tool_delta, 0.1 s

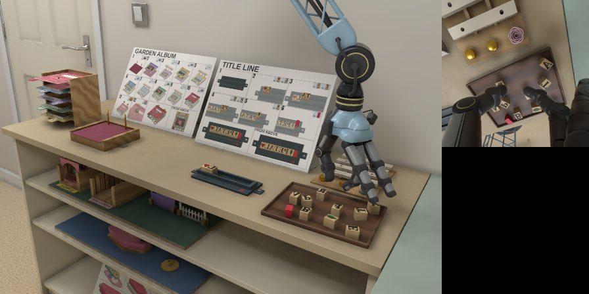R 293 426 888, 0 100 -1, 51 -1 -86, 32, tips 0 -29 175, 30 122 159, 0 27 178, -30 125 157. Camera 1302, 1 37 93, 100 -2 0

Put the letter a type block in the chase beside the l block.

R526542508501501533500t500500500i500503497m500500500r500500500
